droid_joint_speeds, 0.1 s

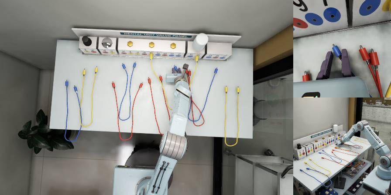R joints 13 49 -1 88 109 18 51, 771 -131 18, 77 5 -64, 6 -100 -1, 24. Torso joints 538. Base. Camera 494 35 1264, 9 1 -100, 5 -100 0

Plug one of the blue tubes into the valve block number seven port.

[0.33, 0.12, 0.37, -0.25, -1.51, 0.25, 0.72, 0.67, 0.000, 0.000, 0.000, 0.00]
